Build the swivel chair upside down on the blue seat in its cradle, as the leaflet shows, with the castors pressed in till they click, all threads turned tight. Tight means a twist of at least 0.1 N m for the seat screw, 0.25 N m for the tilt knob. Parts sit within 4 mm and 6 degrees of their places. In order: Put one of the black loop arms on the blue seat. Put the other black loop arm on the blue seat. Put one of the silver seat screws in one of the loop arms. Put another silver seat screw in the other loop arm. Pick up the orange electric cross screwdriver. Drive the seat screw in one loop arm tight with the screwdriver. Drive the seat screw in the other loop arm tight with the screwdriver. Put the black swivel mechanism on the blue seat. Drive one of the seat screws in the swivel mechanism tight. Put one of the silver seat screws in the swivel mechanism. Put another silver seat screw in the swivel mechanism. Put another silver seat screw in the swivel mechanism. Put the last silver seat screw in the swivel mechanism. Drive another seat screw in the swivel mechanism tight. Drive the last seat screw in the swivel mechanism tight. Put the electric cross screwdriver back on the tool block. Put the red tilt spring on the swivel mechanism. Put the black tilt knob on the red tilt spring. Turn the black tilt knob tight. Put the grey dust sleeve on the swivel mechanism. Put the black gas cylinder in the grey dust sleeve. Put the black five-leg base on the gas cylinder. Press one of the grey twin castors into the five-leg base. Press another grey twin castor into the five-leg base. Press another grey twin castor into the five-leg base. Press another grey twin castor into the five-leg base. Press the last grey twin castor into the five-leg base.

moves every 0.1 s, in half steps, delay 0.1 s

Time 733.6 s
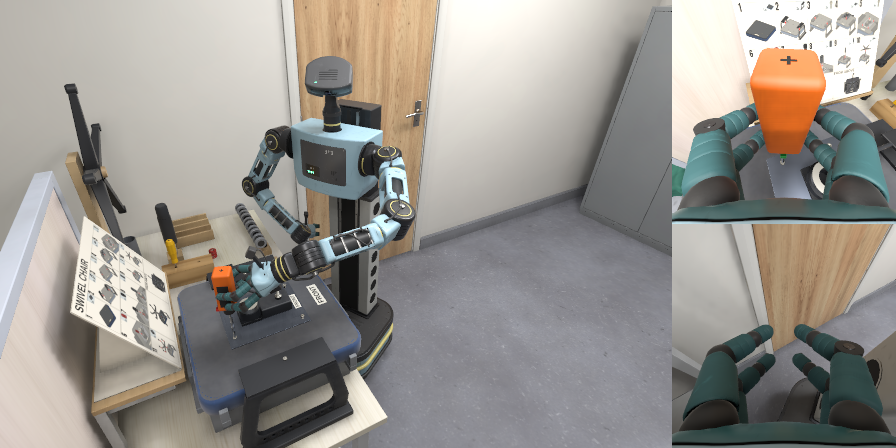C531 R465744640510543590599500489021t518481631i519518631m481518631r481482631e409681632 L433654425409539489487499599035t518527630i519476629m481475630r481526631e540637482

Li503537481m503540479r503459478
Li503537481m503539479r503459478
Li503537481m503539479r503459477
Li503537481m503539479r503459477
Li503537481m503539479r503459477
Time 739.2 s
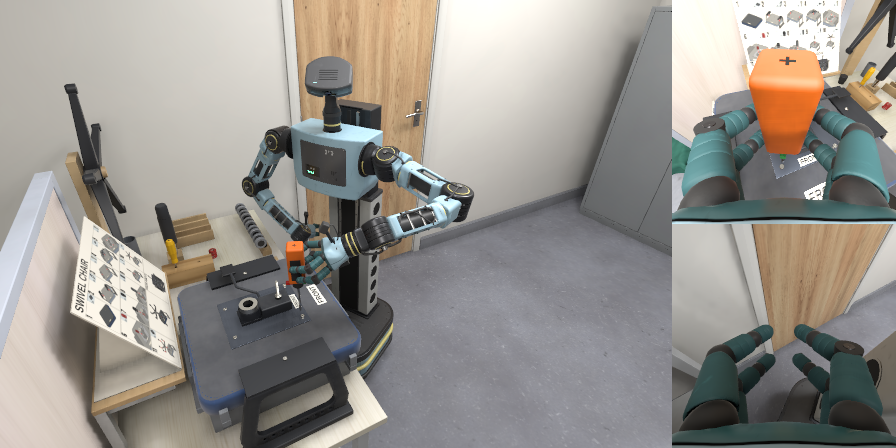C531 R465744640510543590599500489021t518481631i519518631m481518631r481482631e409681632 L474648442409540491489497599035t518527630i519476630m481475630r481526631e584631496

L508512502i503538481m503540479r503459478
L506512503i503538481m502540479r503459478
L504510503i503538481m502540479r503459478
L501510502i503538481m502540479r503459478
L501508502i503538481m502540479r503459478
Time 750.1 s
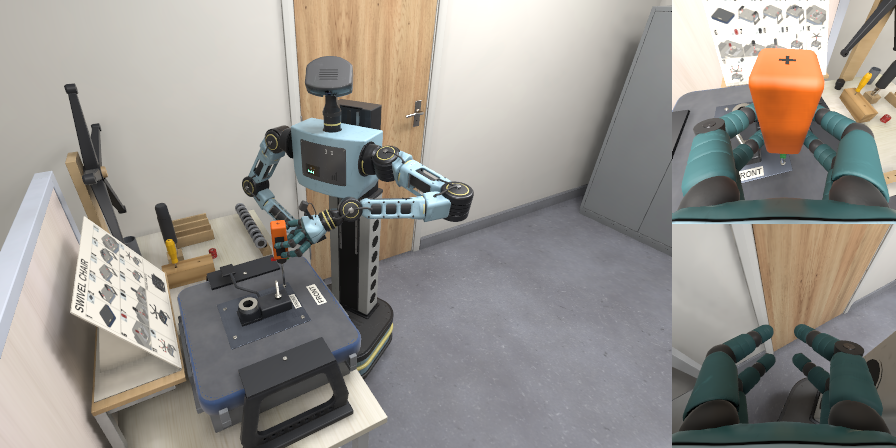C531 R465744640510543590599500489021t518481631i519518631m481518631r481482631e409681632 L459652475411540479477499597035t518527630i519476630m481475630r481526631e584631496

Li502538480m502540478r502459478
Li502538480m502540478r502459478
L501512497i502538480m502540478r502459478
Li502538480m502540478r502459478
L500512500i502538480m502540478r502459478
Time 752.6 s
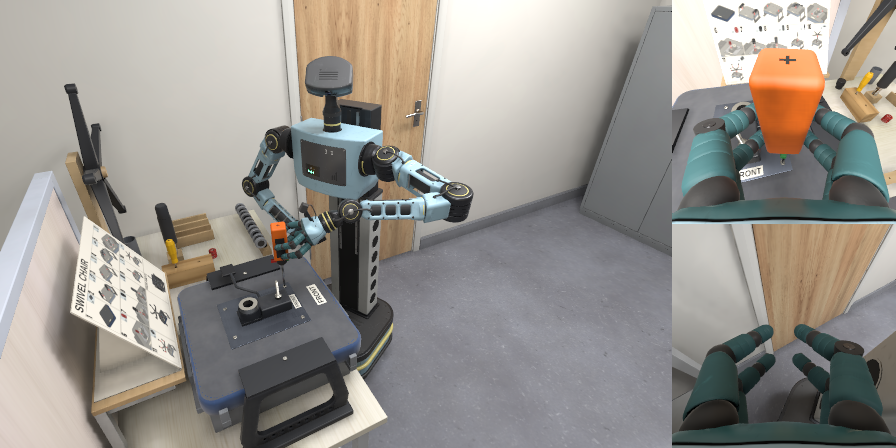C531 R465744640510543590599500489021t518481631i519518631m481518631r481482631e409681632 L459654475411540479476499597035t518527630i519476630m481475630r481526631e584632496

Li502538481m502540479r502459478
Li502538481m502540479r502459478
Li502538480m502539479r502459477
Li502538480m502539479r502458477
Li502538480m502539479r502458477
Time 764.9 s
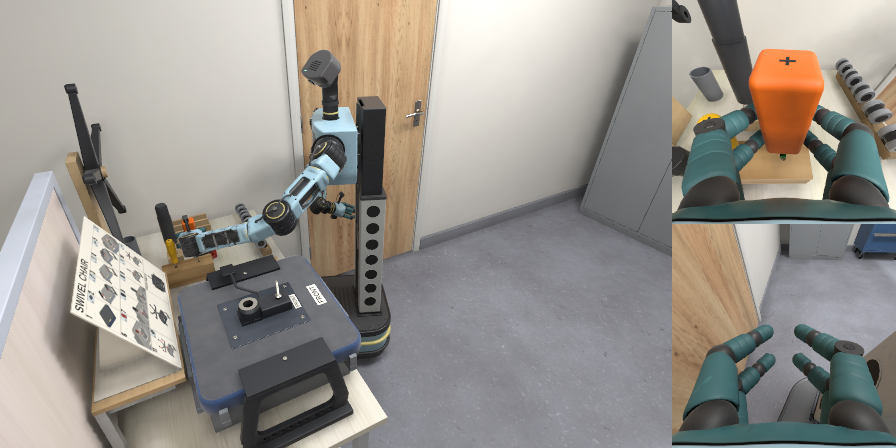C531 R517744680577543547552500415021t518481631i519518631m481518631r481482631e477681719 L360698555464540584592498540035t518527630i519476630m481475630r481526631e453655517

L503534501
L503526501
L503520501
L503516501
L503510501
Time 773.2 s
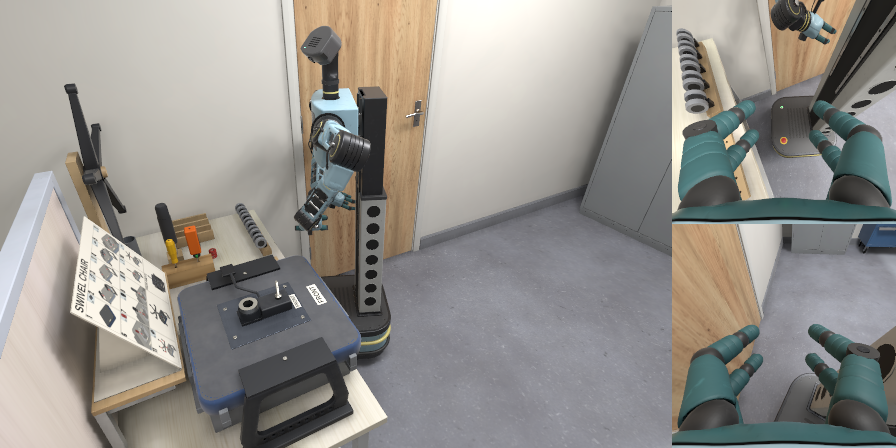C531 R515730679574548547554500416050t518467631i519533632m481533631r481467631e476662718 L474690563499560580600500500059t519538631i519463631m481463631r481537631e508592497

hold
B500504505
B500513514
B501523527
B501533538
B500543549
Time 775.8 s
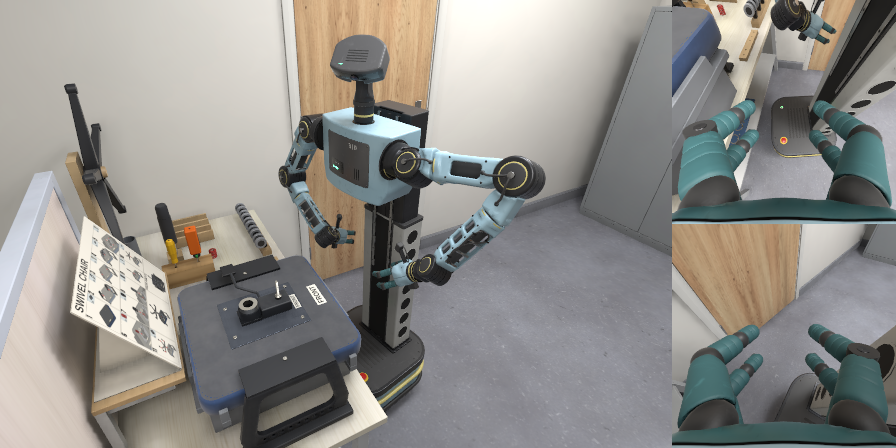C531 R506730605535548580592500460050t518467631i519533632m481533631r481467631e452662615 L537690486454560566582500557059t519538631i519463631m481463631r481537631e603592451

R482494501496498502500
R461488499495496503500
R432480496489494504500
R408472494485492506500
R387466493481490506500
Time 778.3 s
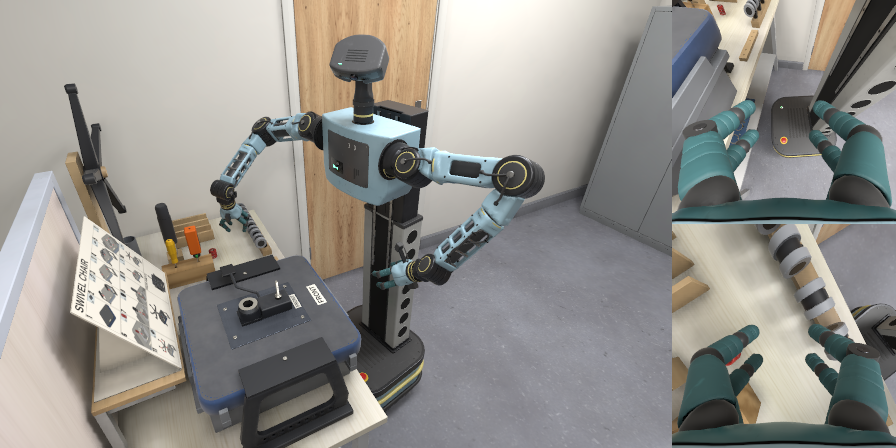C531 R383712594502596527600498497050t518467631i519533632m481533631r481467631e427623629 L537690486454560566582500557059t519538631i519463631m481463631r481537631e603592451

R380544488463488504500
R402548492465488503500
R429550495468490504500
R458542498475492505500
R481532499481496503500
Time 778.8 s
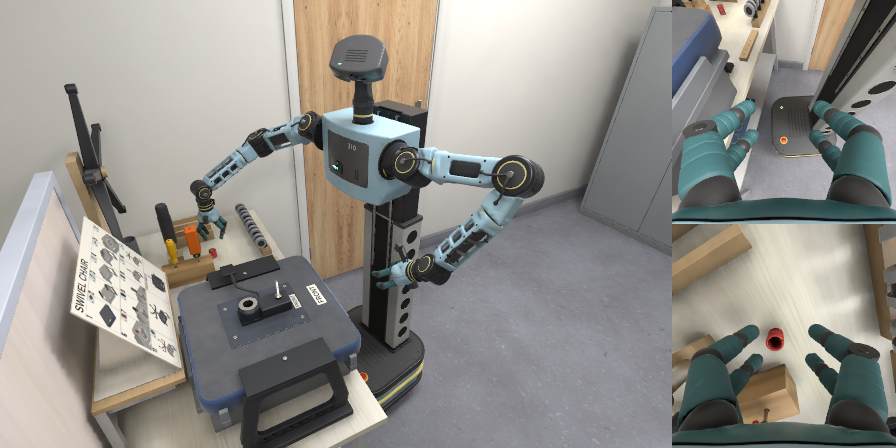C531 R364721592501600506600498504051t518467631i519533632m481533631r481467631e424631620 L537690486455560566582500557059t519538631i519463631m481463631r481537631e603592451

hold
R500510500
hold
hold
hold
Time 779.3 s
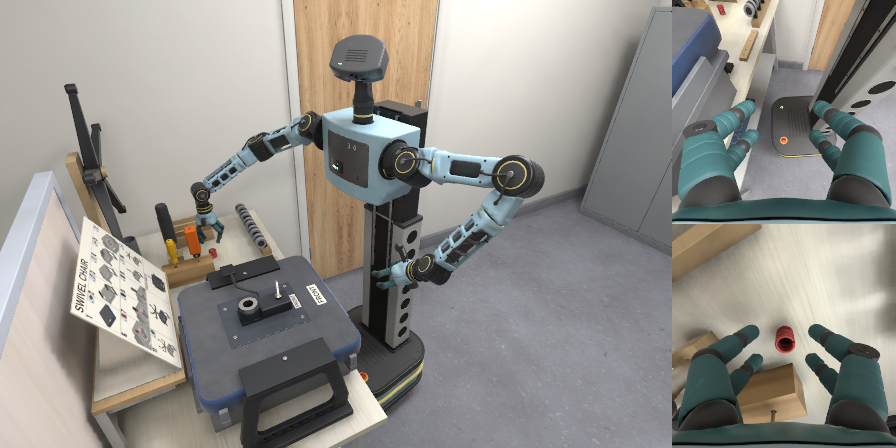C531 R362724592500600500600500506051t518467631i519533632m481533631r481467631e424633619 L537690486455560566582500557059t519538631i519463631m481463631r481537631e603592451

hold
R503498501
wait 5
R502498499
hold
hold
R503498501
hold
hold
hold
R504522498500498500500
R504542498
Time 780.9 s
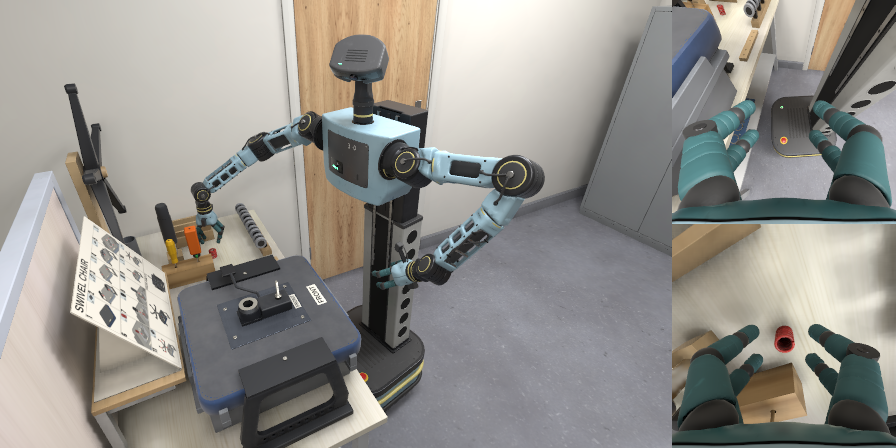C531 R363724592500600500600500506051t518467631i519533632m481533631r481467631e424633619 L537690486455560566582500557059t519538631i519463631m481463631r481537631e603592451

R504554498
R502552499
R502544499
R502536499
R503522501
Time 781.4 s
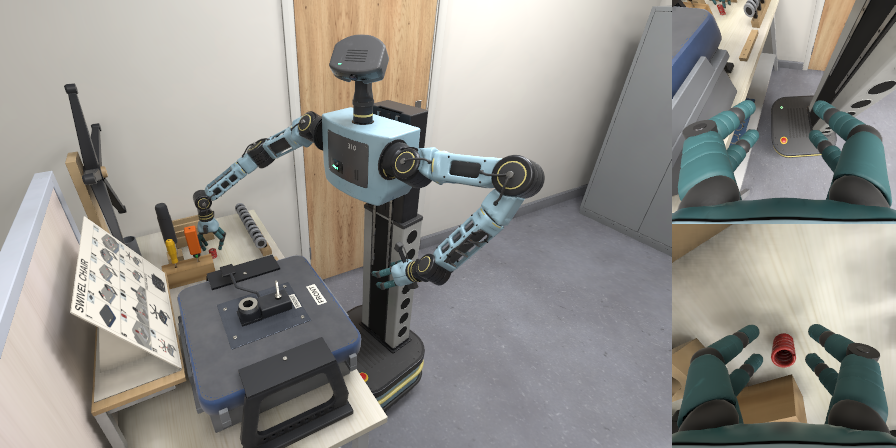C531 R363734591501600500600499507051t518467631i519533632m481533631r481467631e424639612 L537690486455560566582500557059t519538631i519463631m481463631r481537631e603592451

hold
hold
hold
hold
Rt500512500i500488500m500488500r500512500
hold
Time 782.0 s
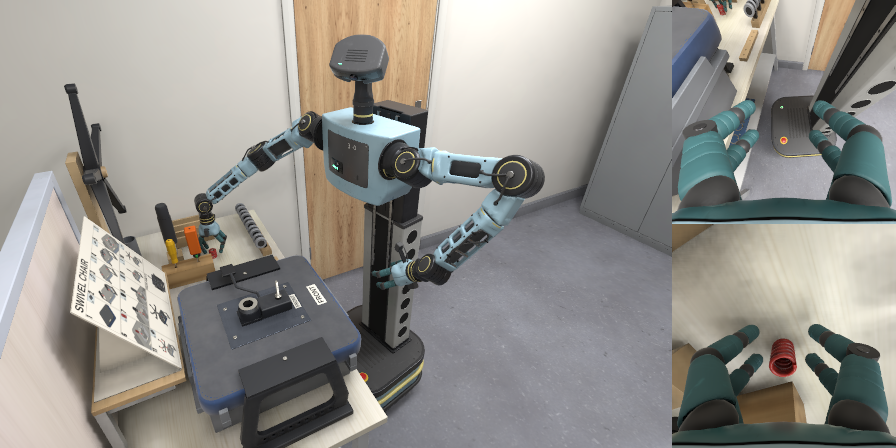C531 R363736591500600500600500507050t518467631i519533632m481533631r481467631e424640611 L537690486455560566582500557059t519538631i519463631m481463631r481537631e603592451

Rt500513500i500487500m500488500r500512500
Rt500503499i500496499m500497499r500502499
Rt500505498i500492497m500492498r500507498
Rt500508497i500488496m500487496r500513496
Rt500510497i500485495m500483495r500517495
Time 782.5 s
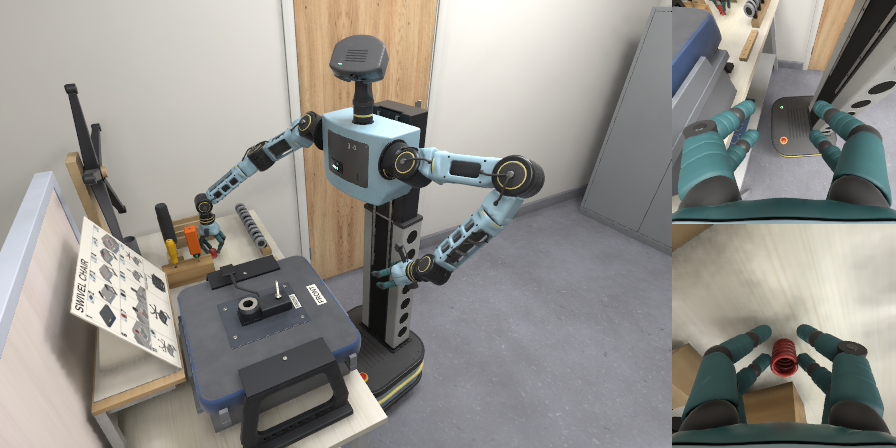C531 R363736591500600500600500507017t519483630i519516630m481521631r481478631e424640611 L537690486455560566582500557059t519538631i519463631m481463631r481537631e603592451

Ri500489496
hold
Ri500498499m500484494
hold
hold
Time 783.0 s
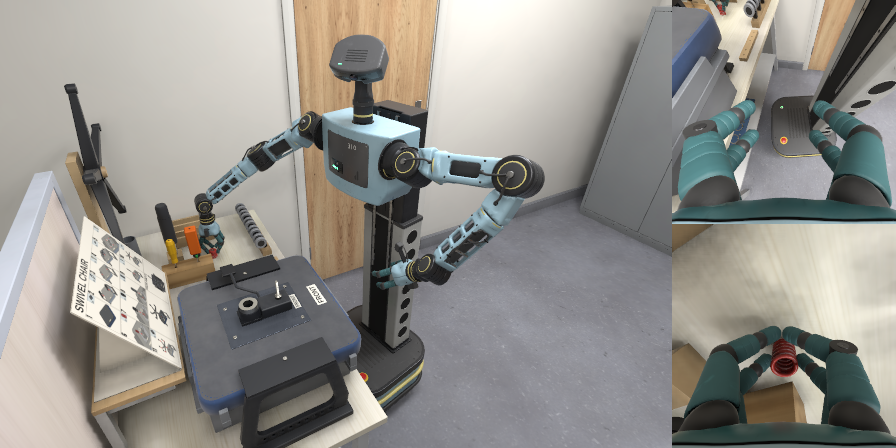C531 R363736591500600500600500507000t519490628i519506626m481521631r481479631e424640611 L537690486455560566582500557059t519538631i519463631m481463631r481537631e603592451

hold
hold
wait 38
R500488500
R500474500
R502456499
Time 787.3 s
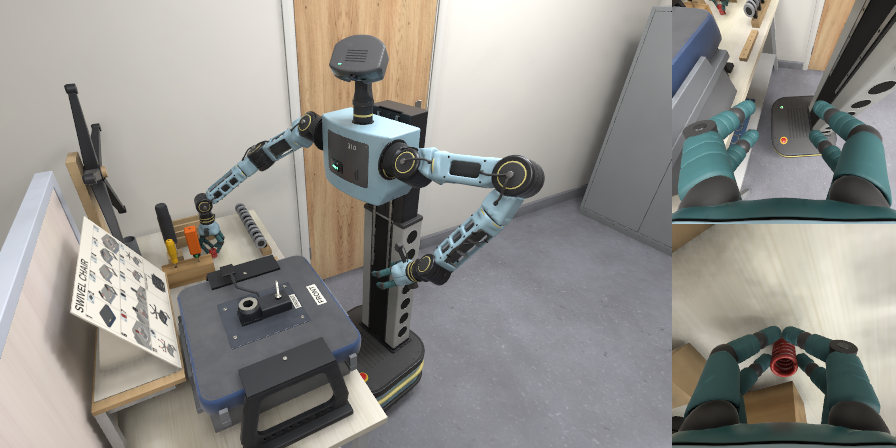C531 R363734591500600500600500507000t519490628i519506626m481521631r481479631e424639612 L537690486455560566582500557059t519538631i519463631m481463631r481537631e603592451

R507440496
R526424481
R547412465497500499500
R569406446
R583408432495500498500
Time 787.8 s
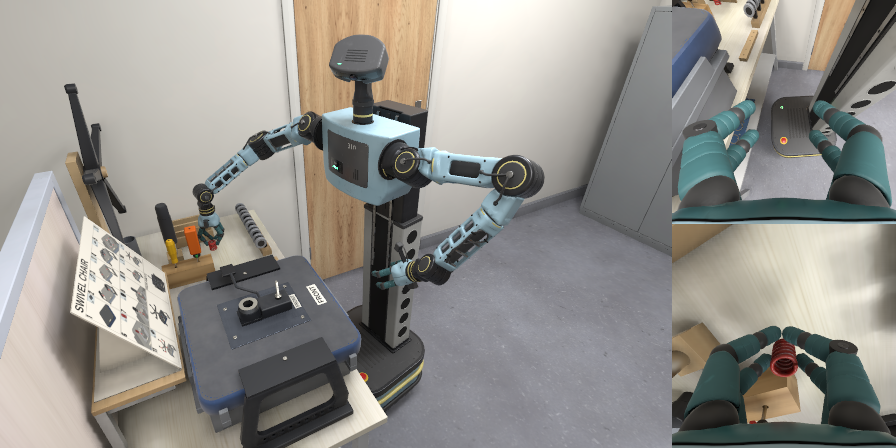C531 R370718585499600499600501507000t519490628i519506626m481520631r481479631e425629624 L537690486455560566582500557059t519538631i519463631m481463631r481537631e603592451

R590414419
R592422411494498497500
R592426406
R590430403495496496500
R589432401
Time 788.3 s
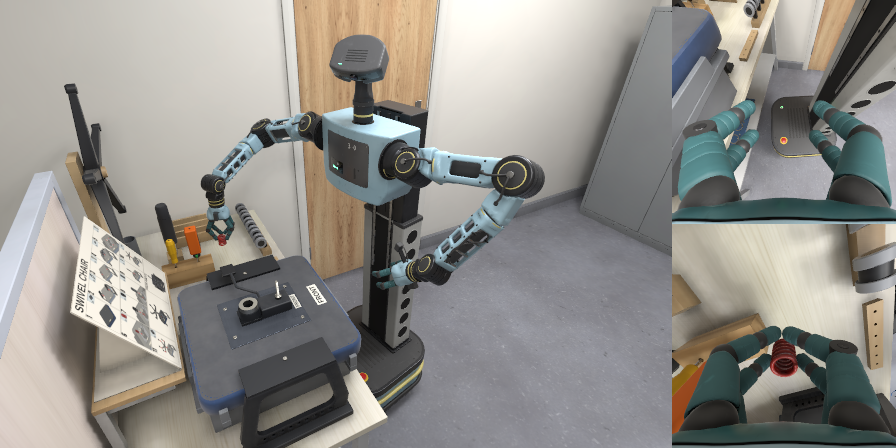C531 R387704568500600497600501508000t519490628i519506626m481520631r481479631e427622630 L537690486455560566582500557059t519538631i519463631m481463631r481537631e603592451

R587434397495496498500e486506478
R587438393495496498500e482514467
R585438392495496498500
R584440390496496497500
R582442391496496497500
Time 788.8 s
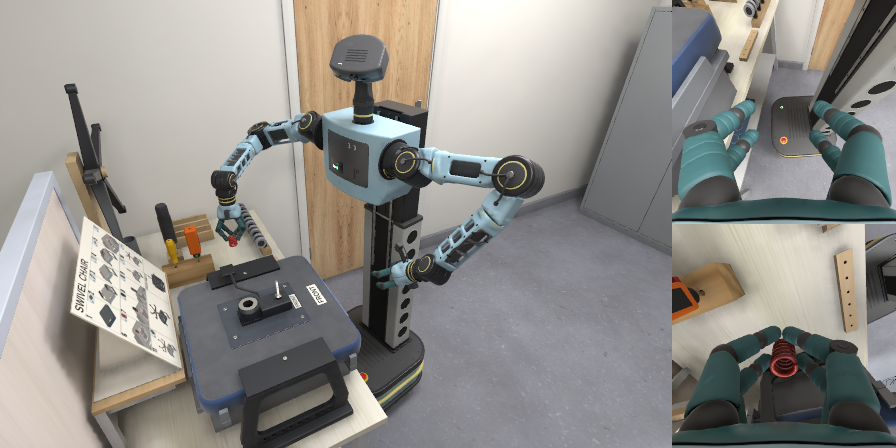C531 R404691546500600494599500510000t519490628i519506626m481520631r481479631e423625623 L537690486455560566582500557059t519538631i519463631m481463631r481537631e603592451

R580442388496494497500
R580442388
R579444386497494499500
R578446384497494499500
R575446384497494499500
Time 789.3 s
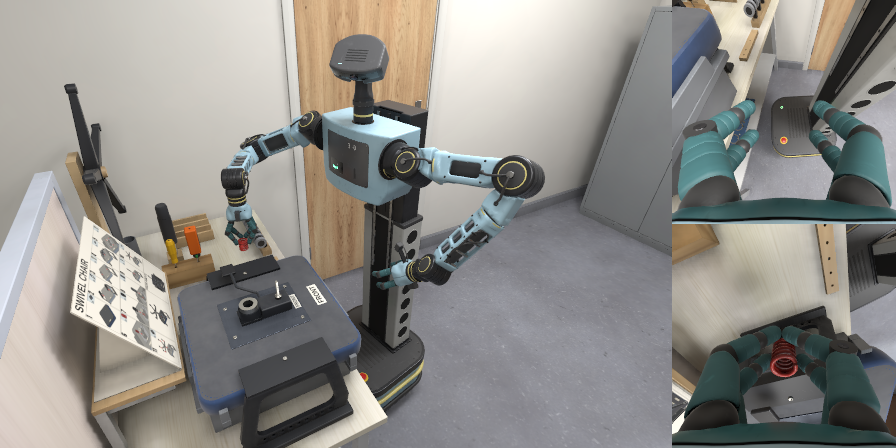C531 R420680523501600493599500514000t519490628i519506626m481520631r481479631e418633603 L537690486455560566582500557059t519538631i519463631m481463631r481537631e603592451

R573446383497494499500
R573448383497492499500
R572448381498492501500e506488362
R572450381498492501500e508466365
R571450379498492501500e517456365
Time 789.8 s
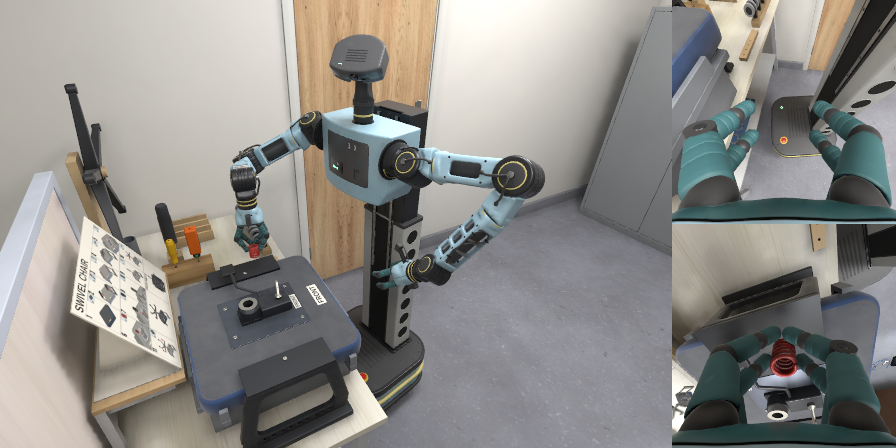C531 R436668495502600493598500519000t519490628i519506626m481520631r481479631e418633575 L537690486455560566582500557059t519538631i519463631m481463631r481537631e603592451

R569450380500490500500
R568452378500490500500
R565452378501488502500
R563456379501488502500
R557462391504486503500
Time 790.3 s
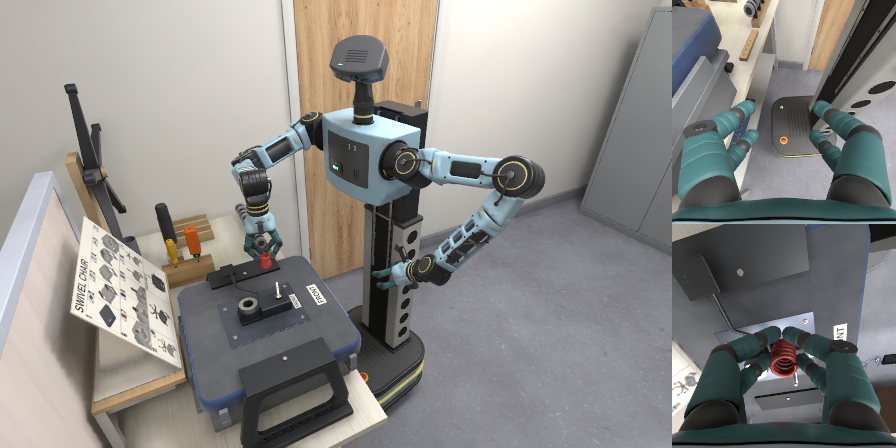C531 R449660472502600495597499526000t519490628i519506626m481520631r481479631e428623547 L537690486455560566582500557059t519538631i519463631m481463631r481537631e603592451

R548470405505486502500
R534482433506486503500
R521490459504490503500
R510496481502492504500
hold
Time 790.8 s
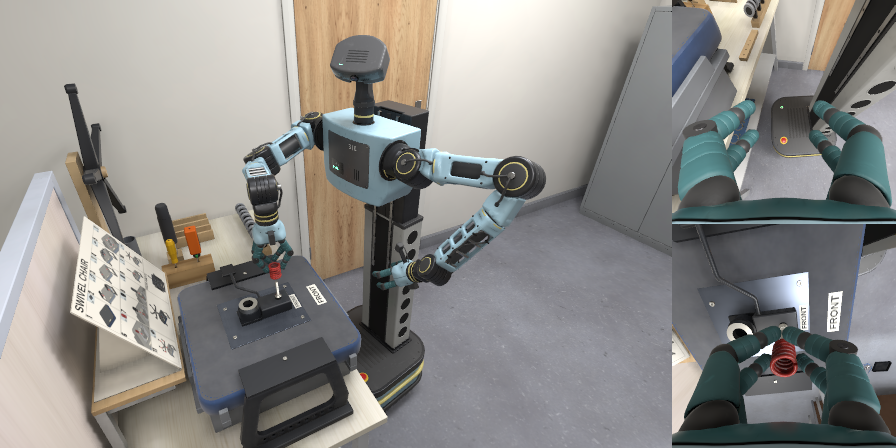C531 R456656458501600500594499534000t519490628i519506626m481520631r481479631e441615533 L537690486454560566582500557059t519538631i519463631m481463631r481537631e603592451

R500500500
hold
hold
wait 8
R499498507
hold
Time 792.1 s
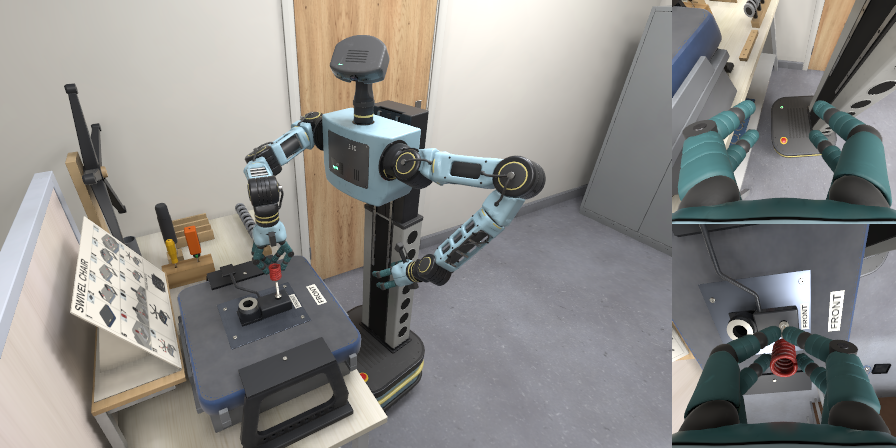C531 R456656458500600500594500535000t519490628i519506626m481520631r481479631e442614532 L537690486454560566582500557059t519538631i519463631m481463631r481537631e603592451

hold
hold
hold
R500506504503500501500
R500514504504500503500
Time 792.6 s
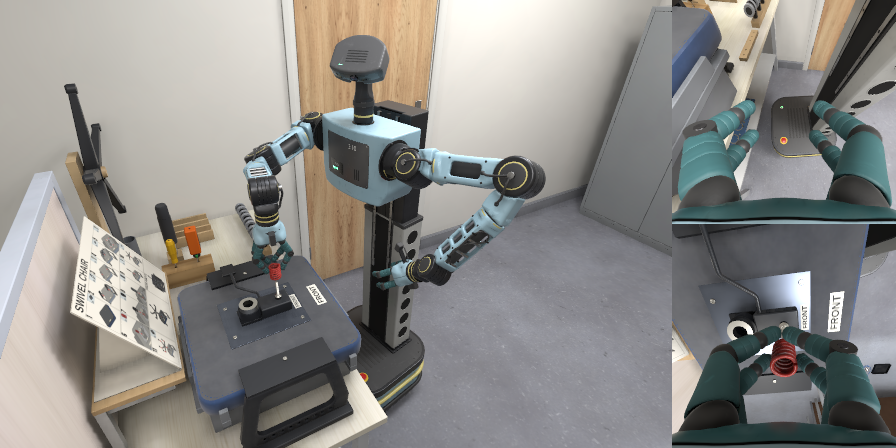C531 R455656458500600500594500535000t519490628i519506626m481520631r481479631e442615532 L537690486454560566582500557059t519538631i519463631m481463631r481537631e603592451

R500520504504500503500
R500524504504500503500
R500526504
R500528504
R500536504
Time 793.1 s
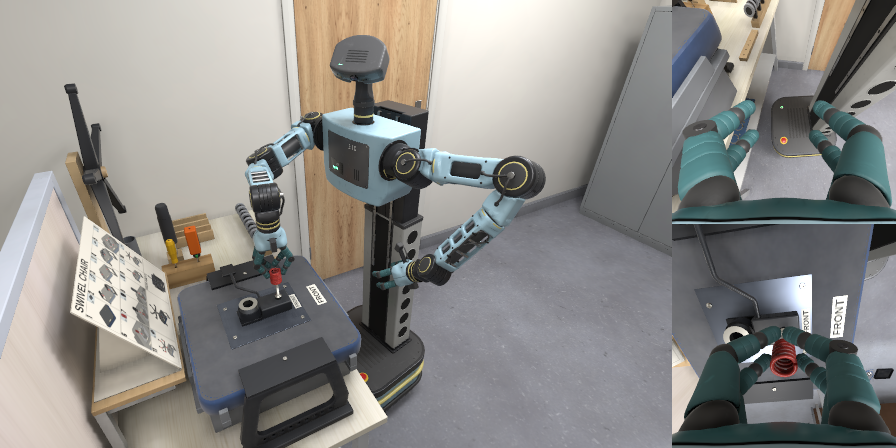C531 R455662458499600503594500535000t519490628i519506626m481520631r481479631e443616532 L537690486454560566582500557059t519538631i519463631m481463631r481537631e603592451

R500544504
R502552504
R501552502
R501542502
R501532502
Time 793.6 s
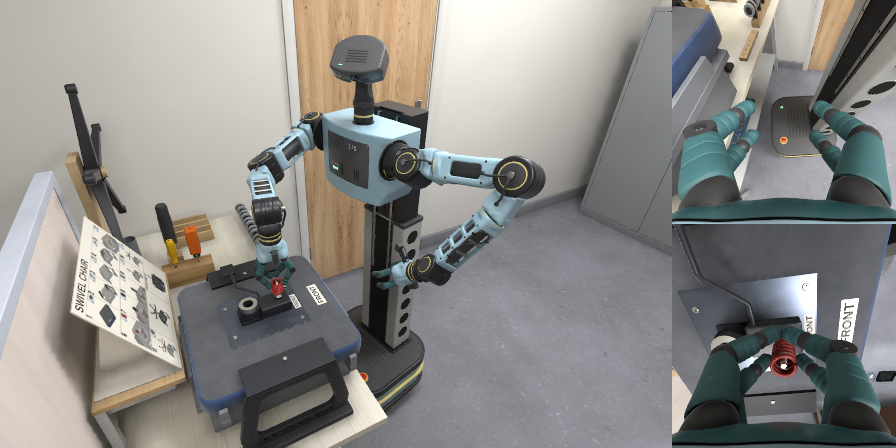C531 R455672458499600503594500535000t519490628i519506626m481520631r481479631e443621533 L537690486454560566582500557059t519538631i519463631m481463631r481537631e603592451

R500524504
R500520504
hold
hold
Rm500485495
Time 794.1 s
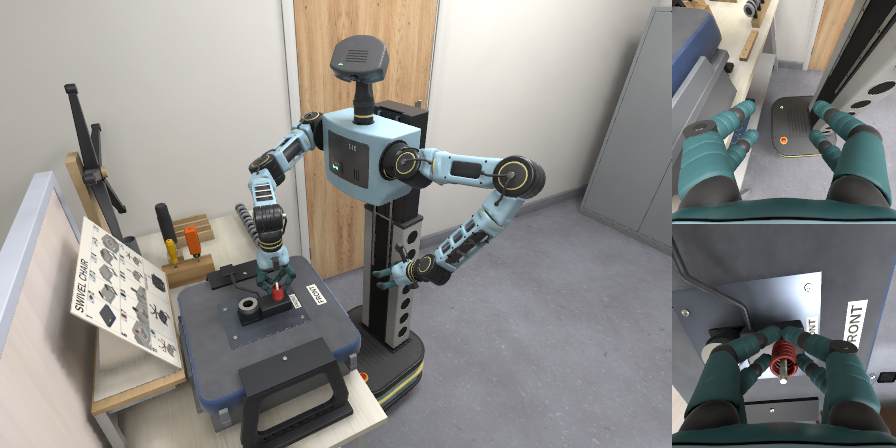C531 R455675458499600502594501535000t519490628i519506626m481520631r481479631e444622533 L537690486454560566582500557059t519538631i519463631m481463631r481537631e603592451

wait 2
R499502503t500498501i500502501m500487496r500514496
R499498503t500491502i500511503m500496498r500505498
Rt500483503i500520505m500506500r500495500
Rt500483502i500521504m500509500r500491500
Rm500509501r500491501
R502498504
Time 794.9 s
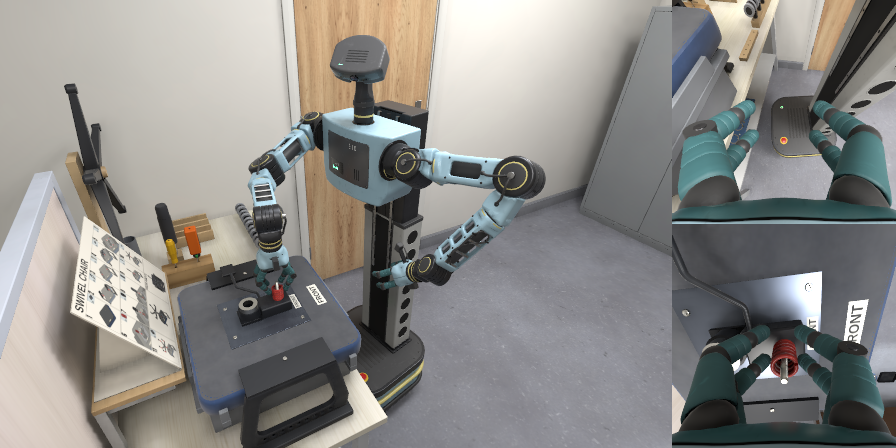C531 R455675458499600503594500535038t519472631i519526631m481528631r481472631e444622533 L537690486454560566582500557059t519538631i519463631m481463631r481537631e603592451

Rm500503500r500498500
hold
Ri500501500
hold
Rm500499500
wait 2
R500478504t500487500i500513500m500512500r500488500
R501458502t500486500i500515500m500514500r500486500
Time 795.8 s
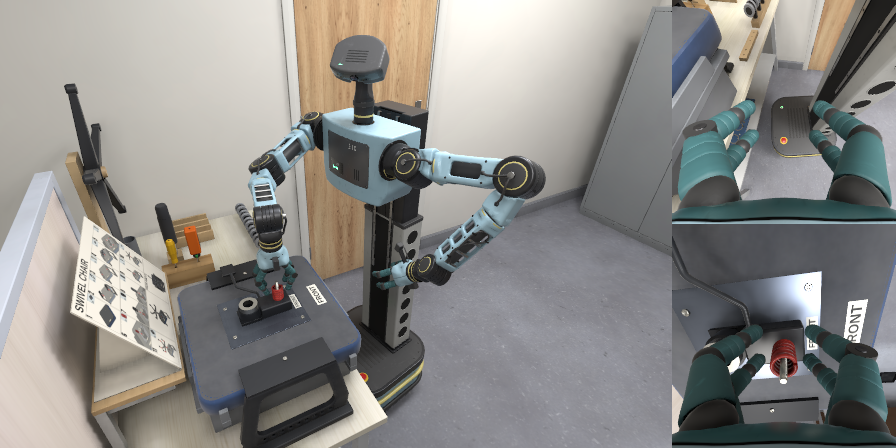C531 R455674458499600503594500535048t518468631i519532631m481532631r481468631e444622533 L537690486454560566582500557059t519538631i519463631m481463631r481537631e603592451

R501438502t500488500
R501434502497500499500
R499444507491498496500
R493462515483494493500i500501500
R482476533474490489500
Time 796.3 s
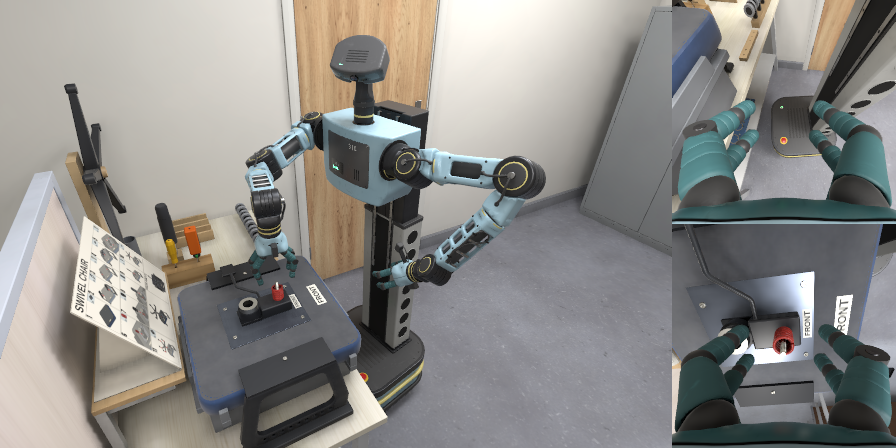C531 R455663459500600498593501536072t518456631i519544631m481543631r481457631e440618534 L537690486454560566582500557059t519538631i519463631m481463631r481537631e603592451

R471484555467486486500
R459486579464484483500
R449492599463484482500
R442496611464484481500
R437500619466486480500
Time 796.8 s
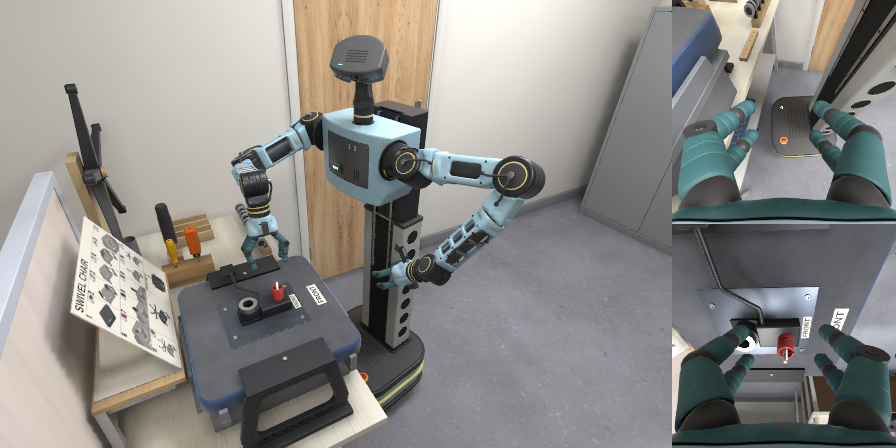C531 R447661473512596474589501545072t518456631i519544631m481544631r481456631e422627559 L537690486454560566582500557059t519538631i519463631m481463631r481537631e603592451

R437502619470486482500
R440506615473488483500
R448506601479490486500
R457506583484492488500
R467504561489494492500
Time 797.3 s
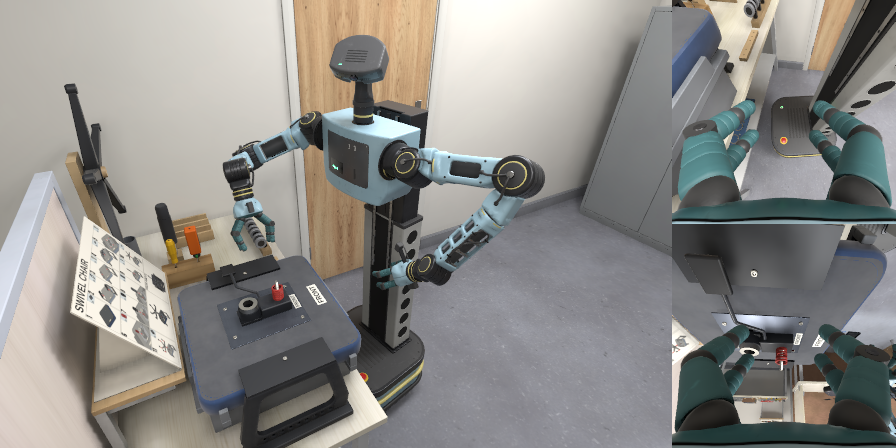C531 R435661495525587457585501552072t518456631i519544631m481544631r481456631e416632591 L537690486454560566582500557059t519538631i519463631m481463631r481537631e603592451

R477504542492496493500
R488502525
hold
hold
hold
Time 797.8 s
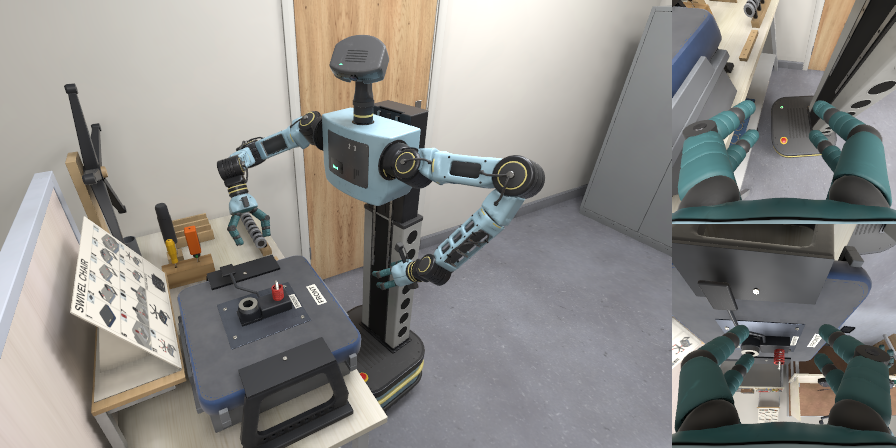C531 R433662499528585455585501553072t518456631i519544631m481544631r481456631e417632599 L537690486454560566582500557059t519538631i519463631m481463631r481537631e603592451

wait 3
R501500502
hold
hold
B499499503
B498494512
B496487526
B494481539
B492476550
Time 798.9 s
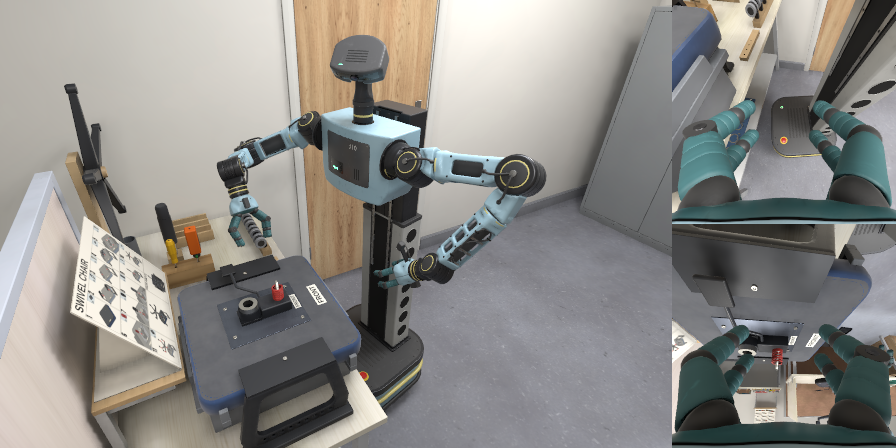C531 R435662497531585457581501559072t518456631i519544631m481544631r481456631e412632596 L540690491450560562578500562059t519538631i519463631m481463631r481537631e608592461

B491471560
B490466569
B489464574
B489463576
B489463576
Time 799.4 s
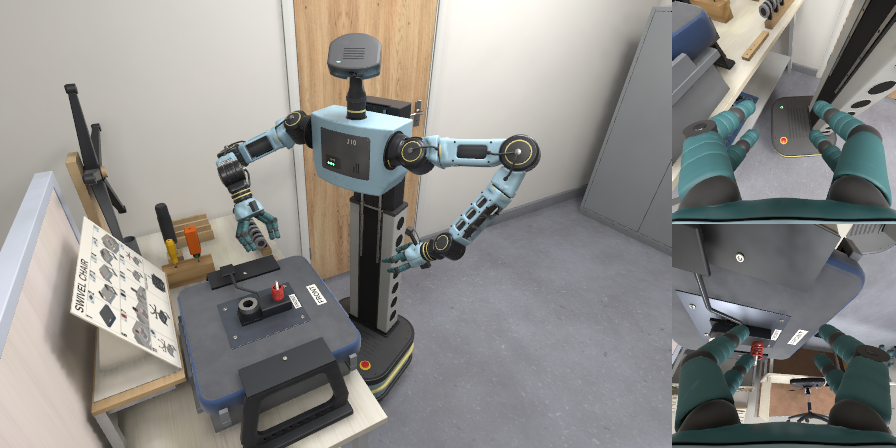C531 R445662492541585466563501578072t518456631i519544631m481544631r481456631e398632581 L548690513436560548560500580059t519538631i519463631m481463631r481537631e621592500

B489464574
R498500501 B490467569
B491470561
R500500500 B492475551
B493481540
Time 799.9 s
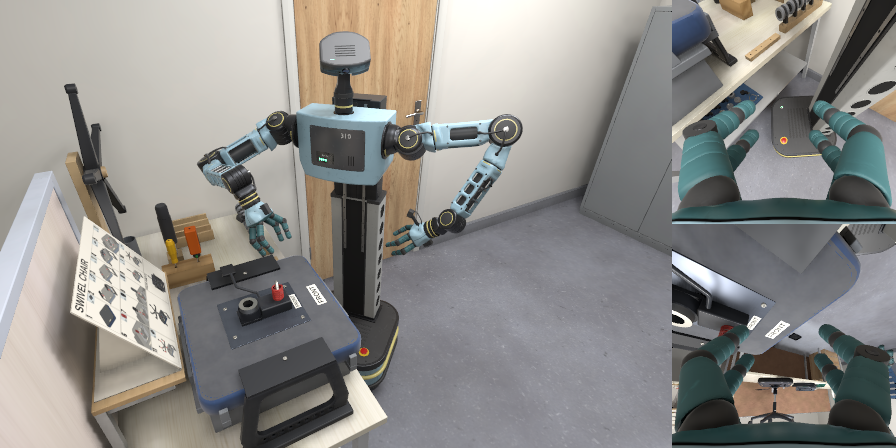C531 R454662490547585476544501590072t518456631i519544631m481544631r481456631e388632565 L549690533427560532540500591059t519538631i519463631m481463631r481537631e623592540

B496487527
B498493513
hold
hold
hold
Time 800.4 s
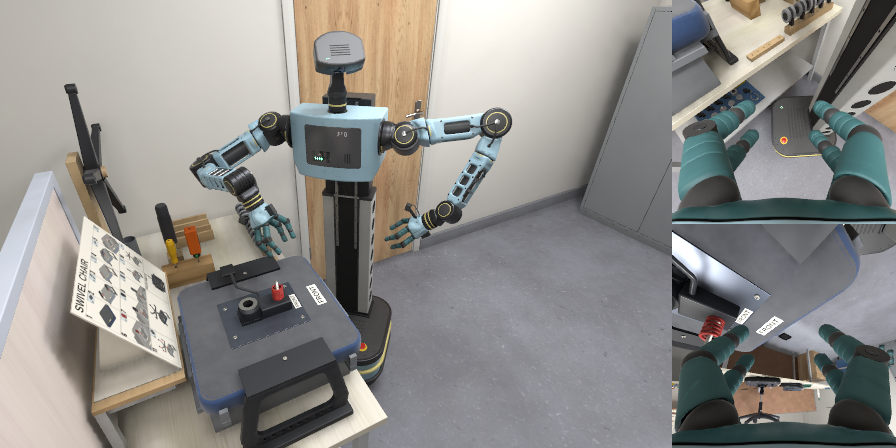C531 R456662489549585479538501592072t518456631i519544631m481544631r481456631e386632561 L549690538425560527534500594059t519538631i519463631m481463631r481537631e623592548

hold
hold
hold
hold
hold
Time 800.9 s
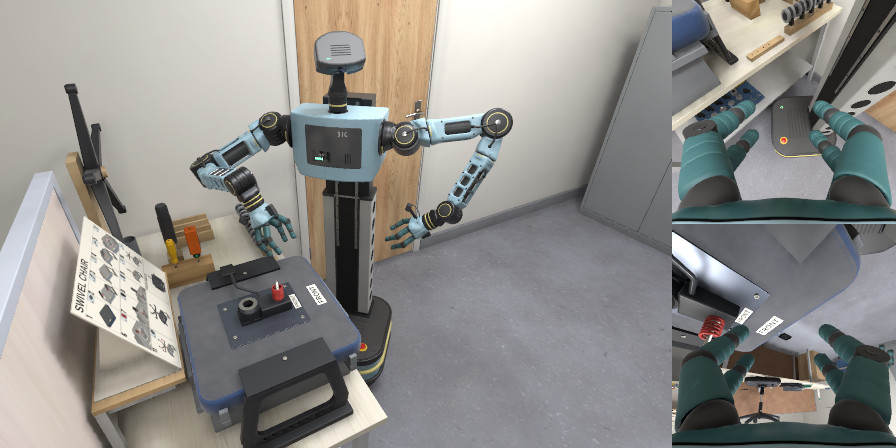C531 R456662489549585479538501592072t518456631i519544631m481544631r481456631e386632561 L549690539425560527534500594059t519538631i519463631m481463631r481537631e623592548

R499506503e500506500 L499506503e500506500
R499520503e500520500 L499520503e500520500
R499538503e500538500 L499538503e499540498
R499554503e500552500 L499554503e501556497
R499564503e501560502 L500564500e502564495
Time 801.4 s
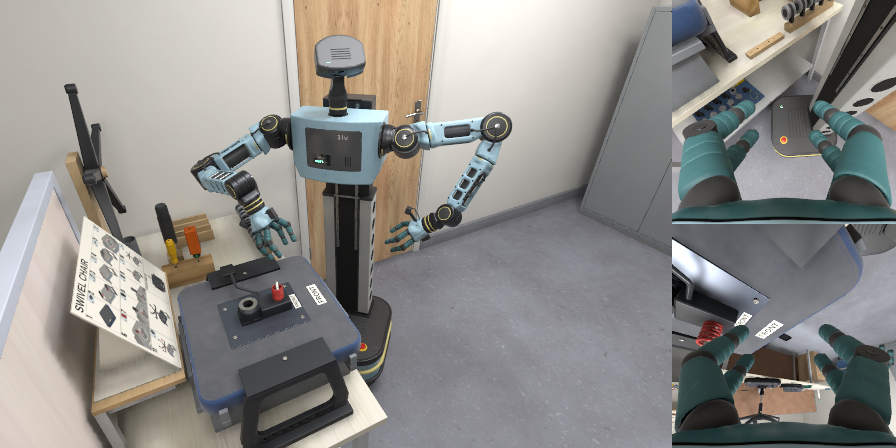C531 R456668489549585479538501592072t518456631i519544631m481544631r481456631e386637561 L549696539425560527534500594059t519538631i519463631m481463631r481537631e623597548

R499562503e501560502 L500564500e500564496
R499558503e500558500 L501558502e499558498
R499546503e501554497 L499546503e498548505
R499530503e500538496 L499528503e499532507
hold
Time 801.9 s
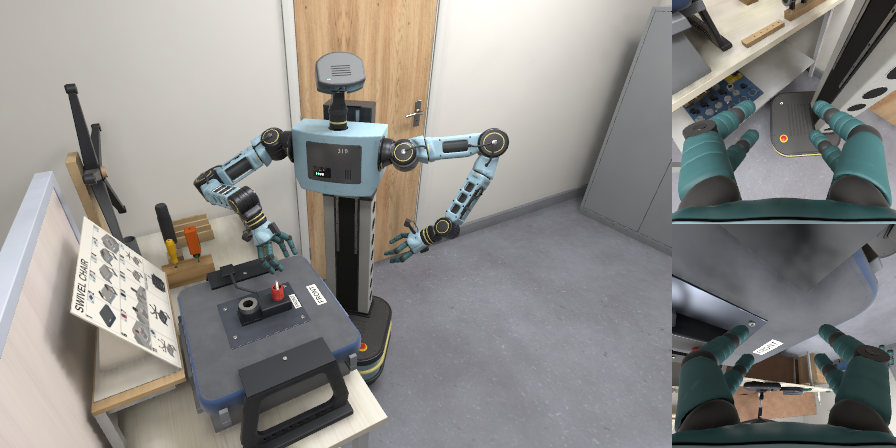C531 R456678489549585479538501592072t518456631i519544631m481544631r481456631e386649561 L549706538425560527534500594059t519538631i519463631m481463631r481537631e623608548

hold
hold
hold
R486496512502500504500
R469490526503502510500
R445482546508504519500
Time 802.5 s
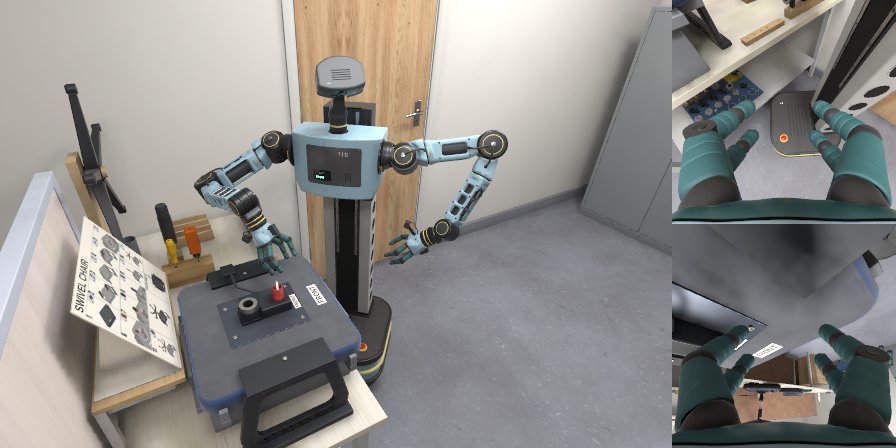C531 R455678491547586480538501592072t518456631i519544631m481544631r481456631e385648562 L549707538425560527534500594059t519538631i519463631m481463631r481537631e623609548

R427478563511504524500 L499500503
R411474574515504531500
R399472583516506534500
R393470588517506536500
R390470590517506536500
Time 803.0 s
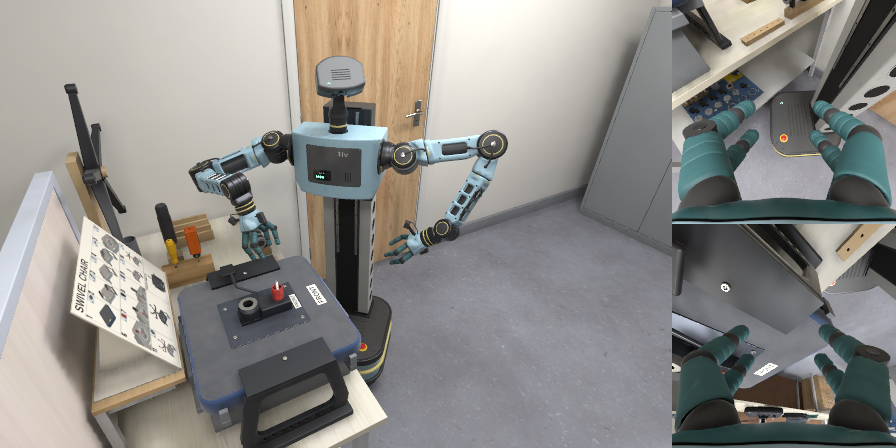C531 R436673505528595486542501591072t518456631i519544631m481544631r481456631e378639573 L549707539425560527534500594059t519538631i519463631m481463631r481537631e623609548

R390472590520504537500
R387474589520504537500
R387474589520504537500
R386476587520502537500
R383478587520502537500
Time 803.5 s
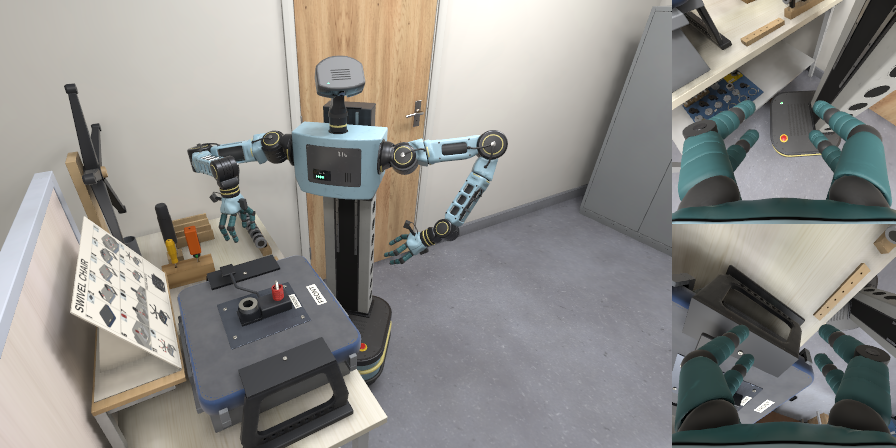C531 R413668523503600497545501589072t518456631i519544631m481544631r481456631e374628590 L549707539425560527534500594059t519538631i519463631m481463631r481537631e623609548

R382480585520500537500
R381484583520500537500
R380486581519498535500
R378492576519496535500
R374496574516492534500
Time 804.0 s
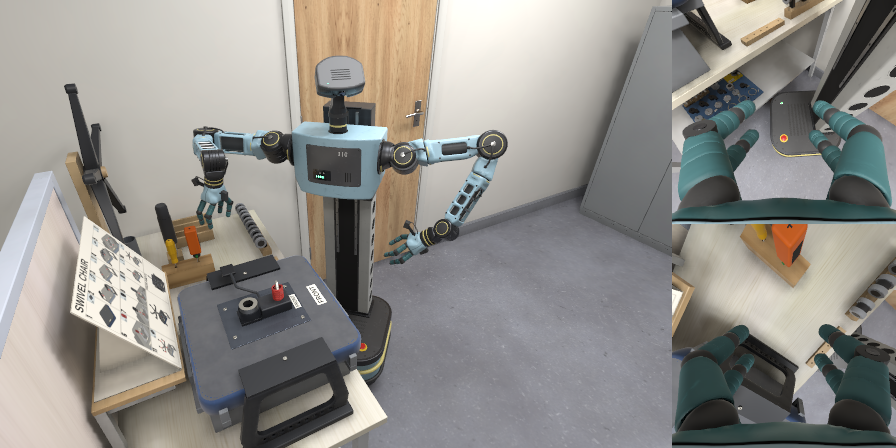C531 R388665540479597509544501590072t518456631i519544631m481544631r481456631e376618607 L549707539425560527534500594059t519538631i519463631m481463631r481537631e623609548

R370504567516488534500
R369510560516486533500
R366520551512482530500e527464549
R366532542510476526500e524470539
R365544528508470523500e517480527
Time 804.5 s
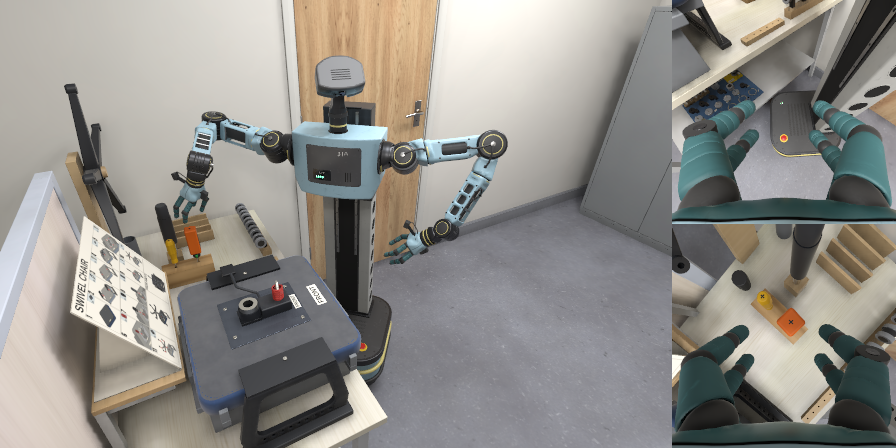C531 R361668551458590515534500594072t518456631i519544631m481544631r481456631e381609618 L549707539425560527534500594059t519538631i519463631m481463631r481537631e623609548

R369556515506464519500
R375570497503458514500
R382580485500454509500
R394590474499450503500
R405594468499450498500
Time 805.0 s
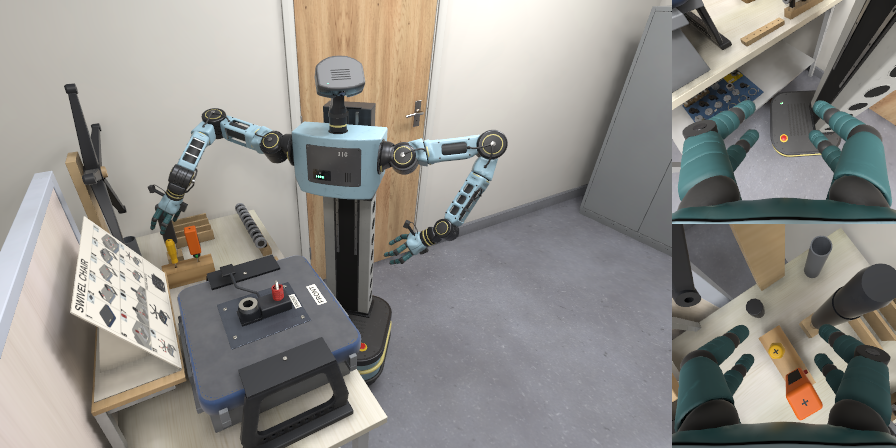C531 R335682550449586504507500600072t518456631i519544631m481544631r481456631e381609617 L549707539425560527534500594059t519538631i519463631m481463631r481537631e623609548

R417596461499448494500
R430596459500450491500
R438596458500450488500
R446596459502450487500
R453592464502452487500
